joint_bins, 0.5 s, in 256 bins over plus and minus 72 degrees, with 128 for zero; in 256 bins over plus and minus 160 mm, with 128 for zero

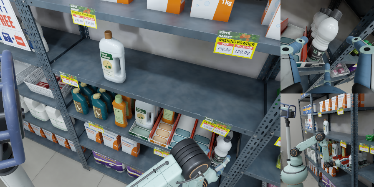R joints 41 52 121 -20 -88 94, 509 -352 121, 93 -36 0, -36 -93 0, 112, tips 0 -64 146, 55 32 146, -55 32 147. Torso joints 313. Base. Camera -122 -197 1071, 66 29 -69, 40 -91 0

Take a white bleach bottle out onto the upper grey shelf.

123 131 112 133 141 131 201 128 128 128 128 128 128 128 128 128 128 128 128 128
